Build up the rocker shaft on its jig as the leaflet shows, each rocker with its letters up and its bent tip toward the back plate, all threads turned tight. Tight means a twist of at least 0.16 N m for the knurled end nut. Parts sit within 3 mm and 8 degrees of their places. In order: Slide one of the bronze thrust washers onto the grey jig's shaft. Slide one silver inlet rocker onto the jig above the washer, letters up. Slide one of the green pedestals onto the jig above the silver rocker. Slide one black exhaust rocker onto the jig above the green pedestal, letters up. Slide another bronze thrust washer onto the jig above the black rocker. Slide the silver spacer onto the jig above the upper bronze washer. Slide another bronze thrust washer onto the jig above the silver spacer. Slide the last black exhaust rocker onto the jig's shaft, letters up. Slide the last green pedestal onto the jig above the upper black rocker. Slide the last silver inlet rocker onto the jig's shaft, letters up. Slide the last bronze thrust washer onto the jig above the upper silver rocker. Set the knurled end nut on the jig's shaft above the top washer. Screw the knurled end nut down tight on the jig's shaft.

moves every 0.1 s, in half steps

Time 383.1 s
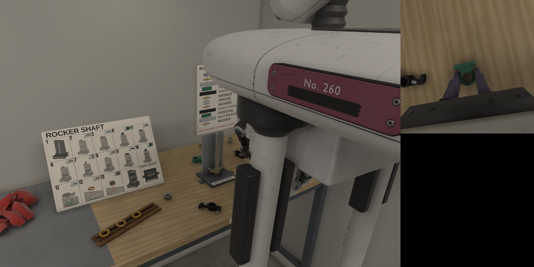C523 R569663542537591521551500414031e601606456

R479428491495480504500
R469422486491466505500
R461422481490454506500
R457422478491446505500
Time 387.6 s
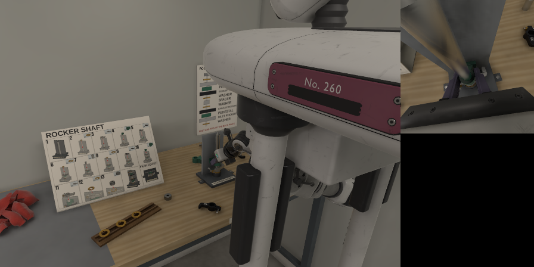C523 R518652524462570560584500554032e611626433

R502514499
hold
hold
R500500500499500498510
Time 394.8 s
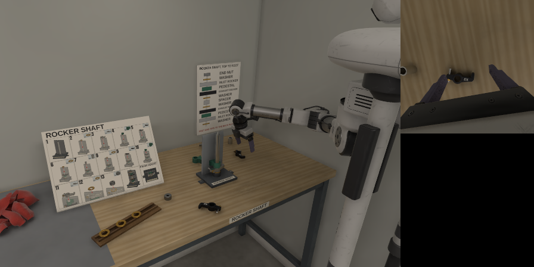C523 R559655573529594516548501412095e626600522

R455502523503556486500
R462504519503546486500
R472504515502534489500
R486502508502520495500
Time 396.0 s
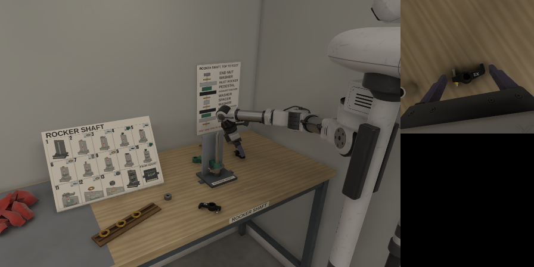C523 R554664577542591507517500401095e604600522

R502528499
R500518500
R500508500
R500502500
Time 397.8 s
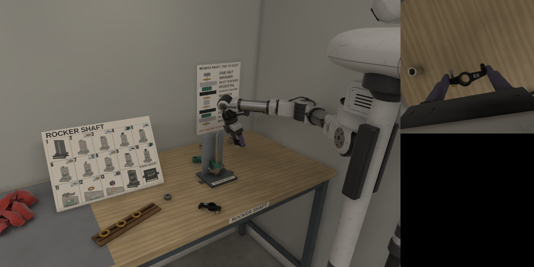C523 R551650574536593511535497406081e610590524

R479422461490444512500e545442504
R477428457492442512500e543460501
R476432454494442511500
R472432449495442508500
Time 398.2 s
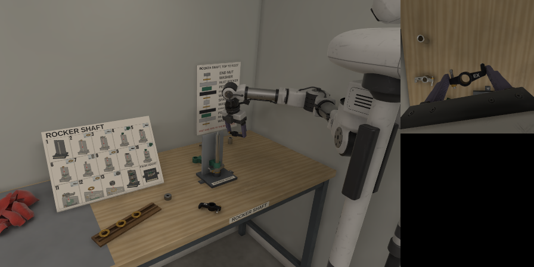C523 R546633563520596518575497434081e619580524

R470436445497442508500
R470440443501440508500
R469444441503440507500
R467446436504442505500
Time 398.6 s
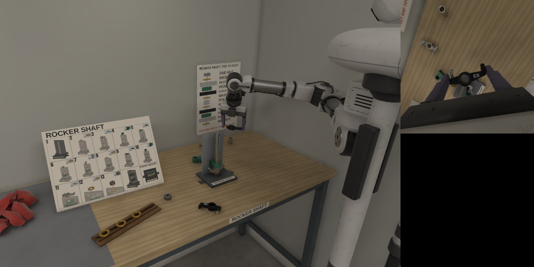C523 R539620550505597524596502473081e625574523

R466450434506442504500
R463456433508442503500
R463464431511442502500
R461472427514442503500
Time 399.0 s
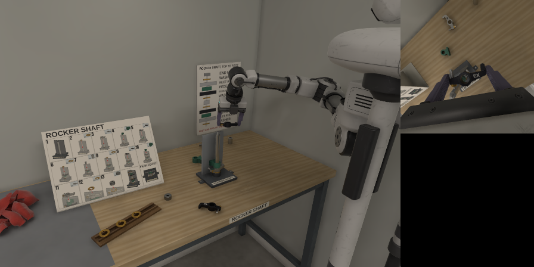C523 R532611536491595531598504517081e626569523

R462484424513444501500
R464490428515448501500
R469496441515458501500
R478500459511470500500
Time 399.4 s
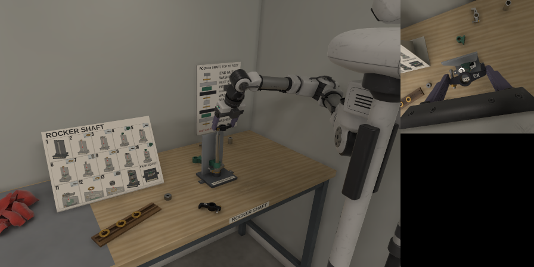C523 R525609523479591535588501548081e624568523

R490502478504484500500
hold
R500500500500500500500
hold
R499500503
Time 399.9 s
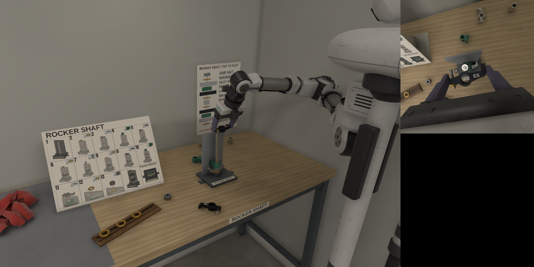C523 R524610520477591536584500554081e624568523

R489502517
R480506531e486510503
R483516528e489520504
R492526514e494516502
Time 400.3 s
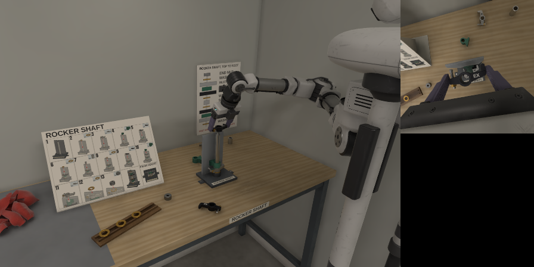C523 R521612525477591535584500554081e621570523

R497526503e501512502
R500520500500500500507
R500516500
R500518500
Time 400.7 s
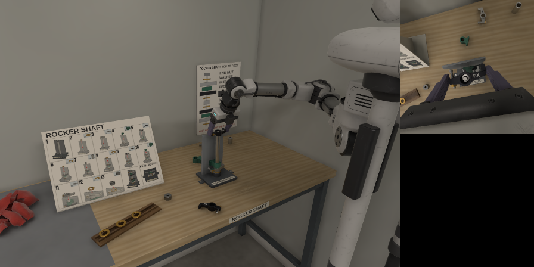C523 R520617525477591535584500554081e621572524

R500526500503500501500
R500532500508500505500
R501536502517500511500
R501538502525500516500
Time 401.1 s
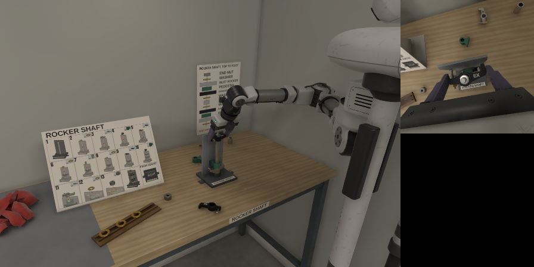C523 R520623525474587541584500554082e623575524

R501540502531500520500
R500542500531500518500
R500552500522500513500
R500564500512500508500
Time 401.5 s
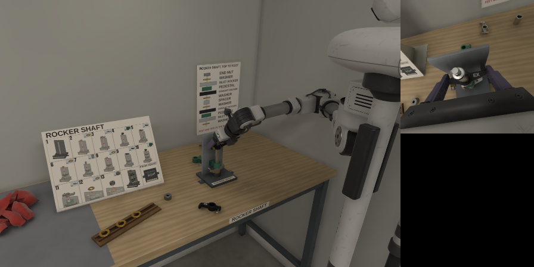C523 R520633525463573558584500554082e626582524

R500568500506500504500
R500566500
R500550500
R500532500
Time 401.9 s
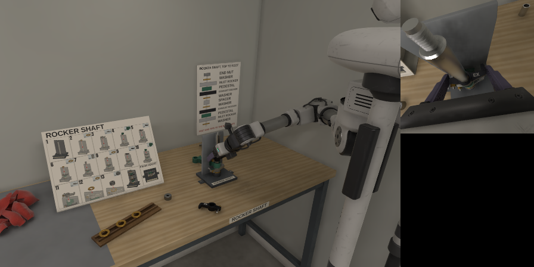C523 R520647525462571560584500554082e625590524

R500514500
hold
R500502500
hold
R500502500500500500510
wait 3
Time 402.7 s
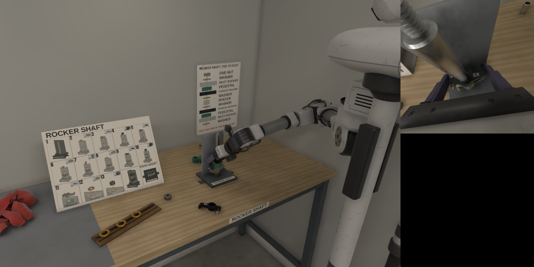C523 R520648525462570560584500554082e625591523

hold
hold
hold
hold
R514492480
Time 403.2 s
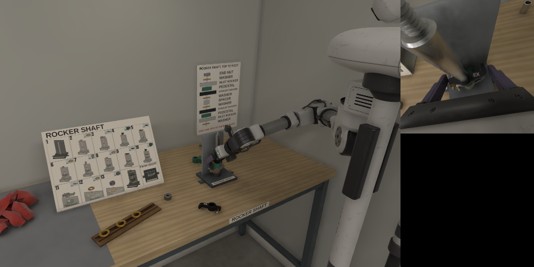C523 R520648525462571560584500554092e625591523

R525486458499500498460e509492501
R527482436499496496460e501486502
R516482423497490493460e482484503
R474494422494476483463e449482507
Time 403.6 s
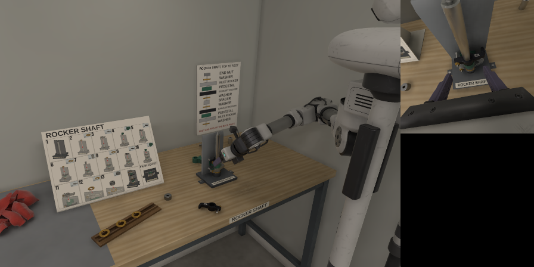C523 R524645510461573556581497559063e625589524

R433506427491462476500e417478506
R414512432490454474500
R410512434491452476500
R410512434491450478500
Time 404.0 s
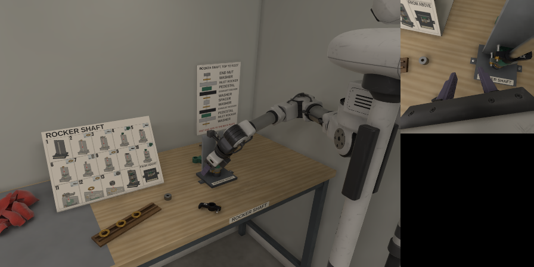C523 R506647496461584538555488583048e606585524

R410510434491448482500
R410510434490448485500
R412510433489448489500
R412510433490448491500
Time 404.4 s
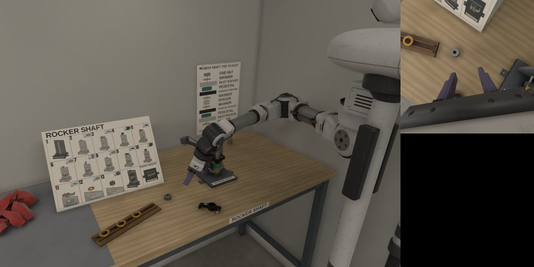C523 R487650481460590516518491598048e588584521

R413510435492448495500
R413510435490446497500
R413510435491446499500
R413508435493446503500
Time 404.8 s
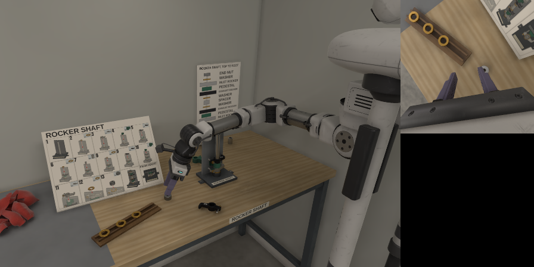C523 R468652467460592494478497598048e573587514

R413508435492446507500
R416508438491448510500
R422508442491454510500
R438506455493464509500
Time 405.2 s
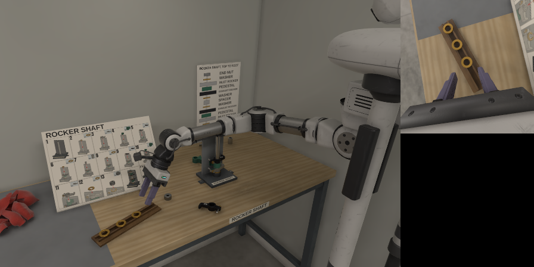C523 R453653455461589475448501585048e559594504

R459504471497476508500
R480502488498488505500
hold
R501500502501500502500
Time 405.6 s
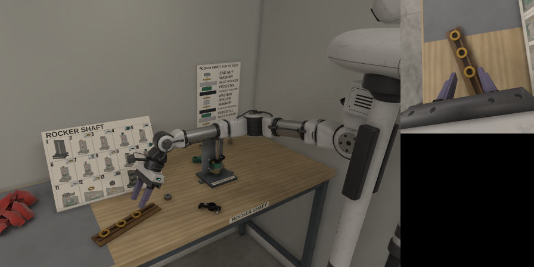C523 R447654451461587469438501578048e554596500

hold
R500500500
R498502501
R492516497
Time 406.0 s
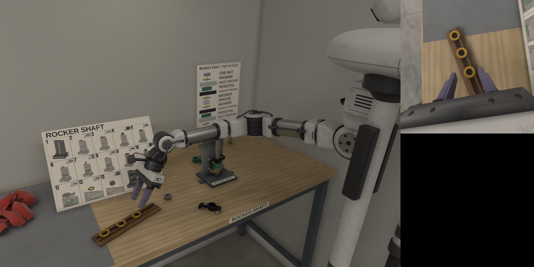C523 R447654451461587469438500579048e555596500

R487532494
R489540494
R492540497
R496534500
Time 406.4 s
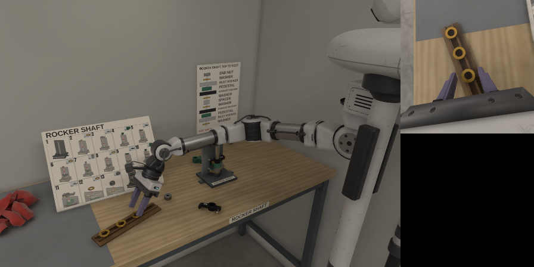C523 R445662450461587469438500579048e553600498

R500528500
R500516500
R500508500
hold
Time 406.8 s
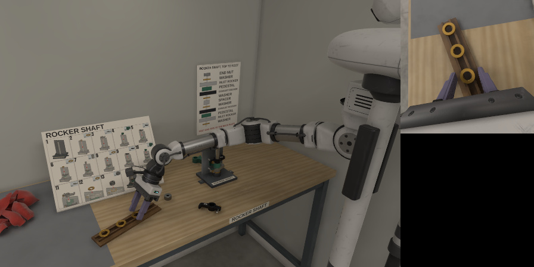C523 R445666450461587469438500579048e552602497

hold
R500500500500500500478
hold
hold
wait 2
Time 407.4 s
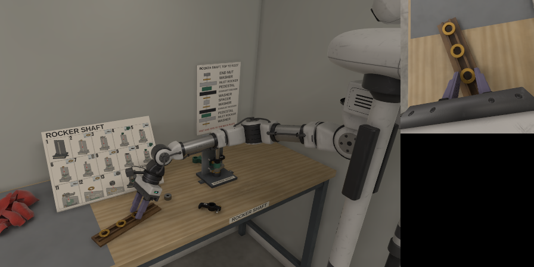C523 R445666450461587469438500579033e552602497

hold
hold
R500500500500500500493
R500500500500500500504
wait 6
R503474501
R508448505499504498500
R523434521500512496500
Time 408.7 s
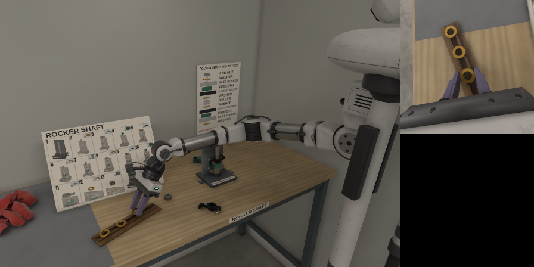C523 R445662450461587469438500579032e553599498

R541434536501522491500
R561436554501536487500
R580438568502548484500
R590438577504554483500
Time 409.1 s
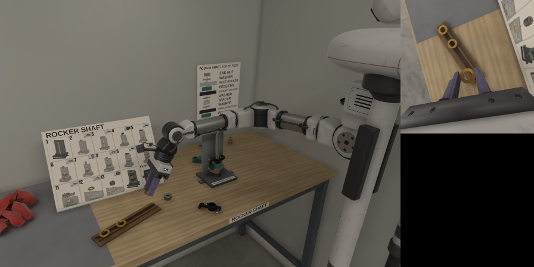C523 R458646461461590481461503592032e563588508

R593436580505556485500
R592436578504558488500
R592436578503560492500
R590436579505558496500
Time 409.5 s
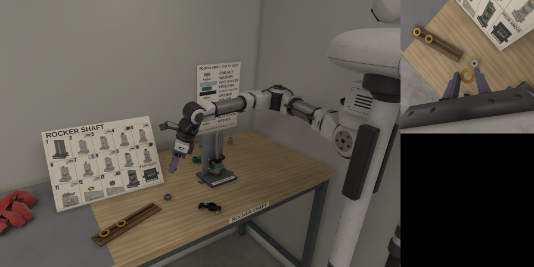C523 R475634476464593497498502600032e580574517

R590434579506558498500e581446520
R593434580506558500500
R593436580507558502500
R594444582507560506500
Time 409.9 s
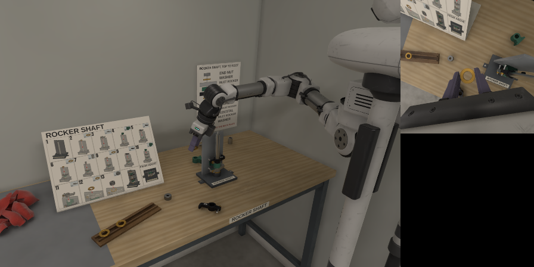C523 R497618495468593519545497589032e599562521

R594452582508560510500
R594466582509556512500
R590482577509550512500
R570494559506538510500
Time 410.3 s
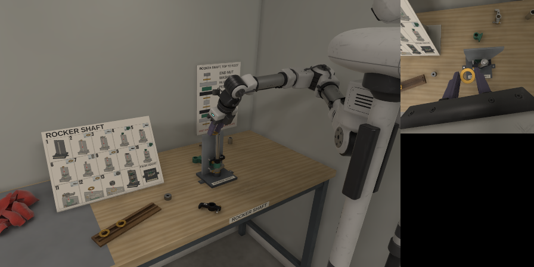C523 R517611513472588537577498563032e619555520

R545500540505524507500
R523502521503512503500
hold
hold
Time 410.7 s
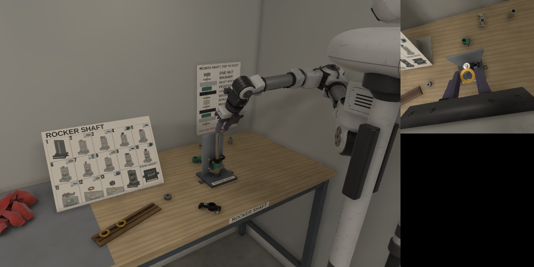C523 R523611518473586542584500554032e625555520

hold
hold
R487502518
R478508532
R483520528
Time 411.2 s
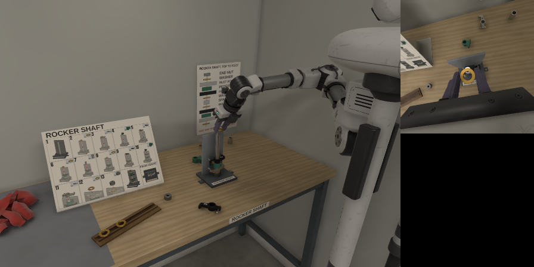C523 R521612521473587542584499554032e624556520

R491528514
R496526506
R500520500
R502518499
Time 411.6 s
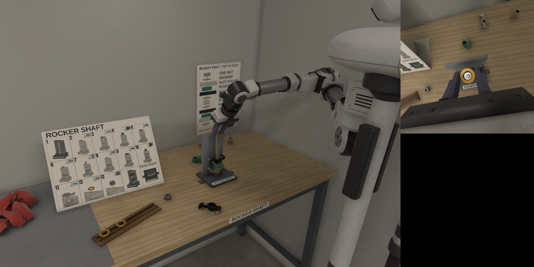C523 R520617523473587542584500554032e623559521

R500520500
R498538501
R498558501
R500572500
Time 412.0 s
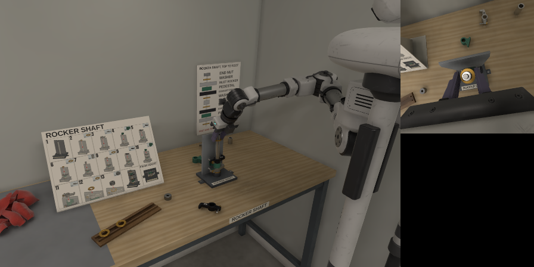C523 R519625523473587542584499554032e622563522

R500576500
R498574501
R498566501
R498548501
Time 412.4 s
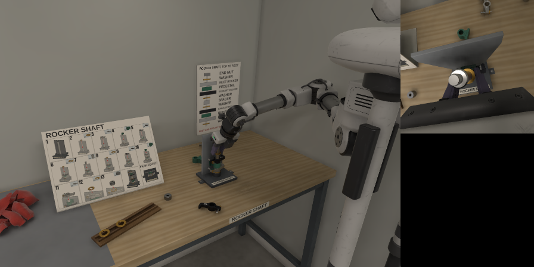C523 R519641523473587542584500554032e620571524

R498530501
R498514501
hold
hold
R498500501498500501512
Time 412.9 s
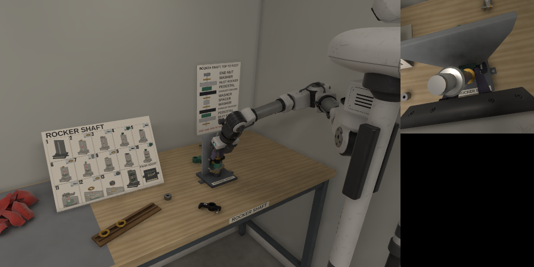C523 R519645523473587542584499554032e619574524

hold
R498498501
hold
hold
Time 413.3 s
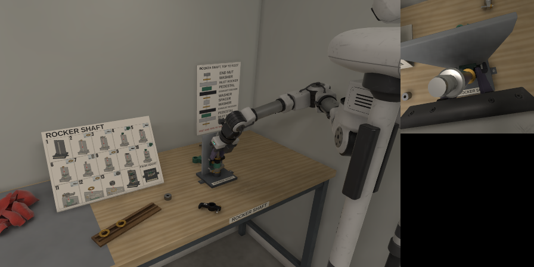C523 R519645523473587542584500554044e620574524

hold
hold
hold
R515492477
R533484457500502500497
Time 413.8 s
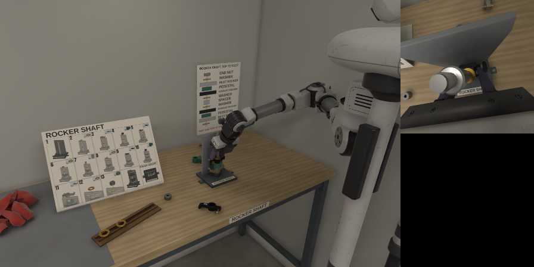C523 R520644522473587542584500554044e620573524

R550482462
R561488485
R564502540500502500500
R562514590
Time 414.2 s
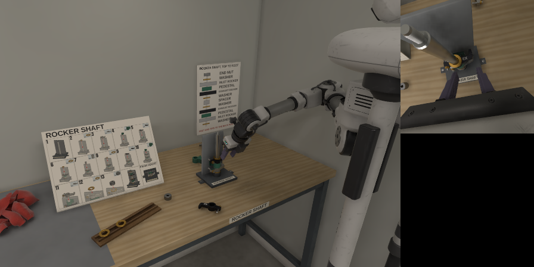C523 R532642520473587542585500553041e632571522

R561520616499502498500
R560518618500504500500
R558518617e554502479
R556518618500502500500
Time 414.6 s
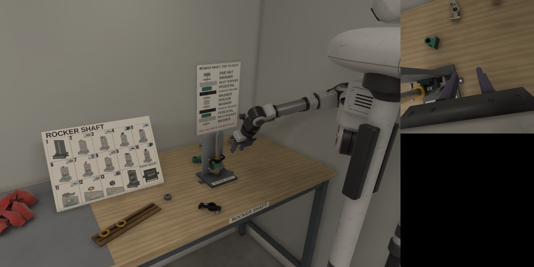C523 R545646545474587543586500551041e648572518

R545516624500502500500
R533516626500504500500
R517514628502504499500
R501512630502504499500
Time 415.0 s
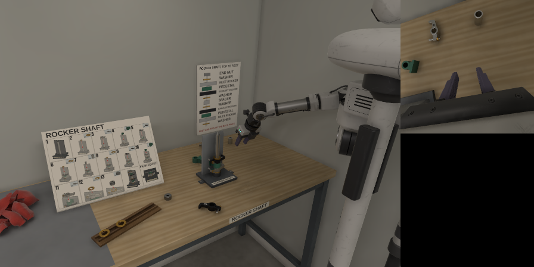C523 R552650572476587543587500549041e649576517

R487510629
R478508626501504502500
R473506624
R472506618502502499500
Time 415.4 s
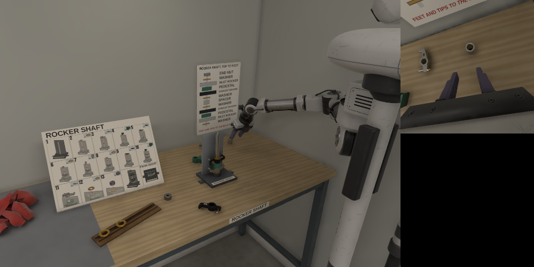C523 R550651597476587543588500547041e635582522

R477504592502502499500
R483502562
R490502530
hold
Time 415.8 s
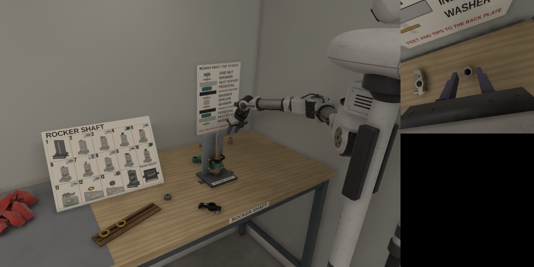C523 R546653615477587544588500547041e621586524

hold
hold
R498500501
hold
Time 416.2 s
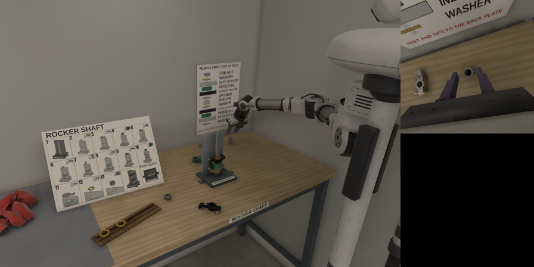C523 R546652615477587544588500547041e621586524

R497508503
R493524509
R492538512
R495542508
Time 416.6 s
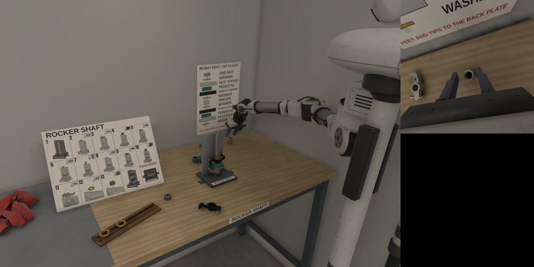C523 R544658617477587544588500547041e617589524

R498538505
R499532503500502500500
R500522500
R500512500
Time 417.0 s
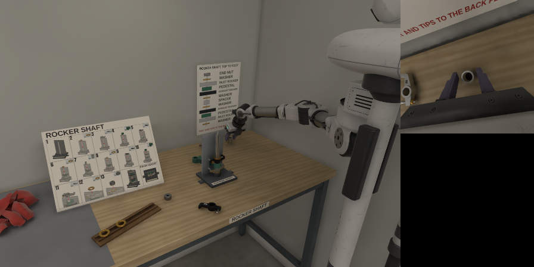C523 R544664617477587544589500546041e615593524

hold
hold
R500500500500500500478
hold
hold
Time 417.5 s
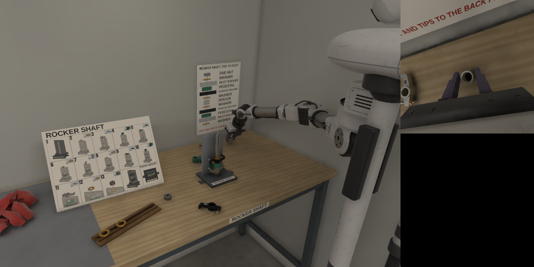C523 R544664617477587544589500546027e615594524

hold
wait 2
R498500501500500500493
hold
hold
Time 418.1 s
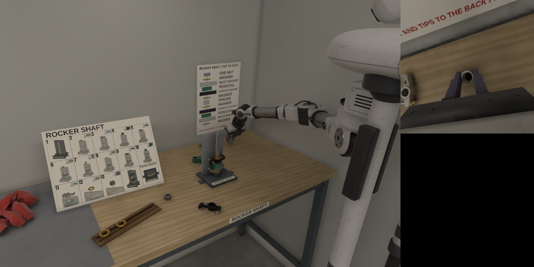C523 R544664617477587544589500546026e614594524

hold
R502476495
R502448489
R498432473500498500500
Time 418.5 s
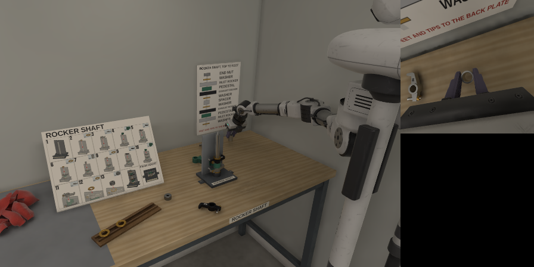C523 R544659616477587544589500546026e617590524

R491428450
R483428421500498500500
R477430400498498501500
R473432390498496501500
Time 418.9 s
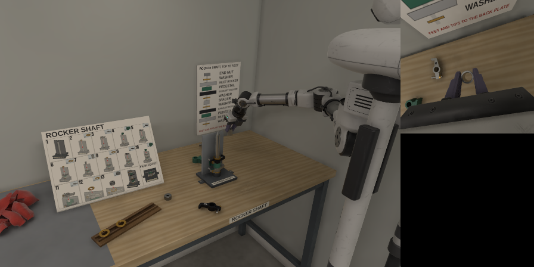C523 R540642598476586544588500547026e628578523

R472430389
R472430389499496498500
R472430389
R472430387498496501500
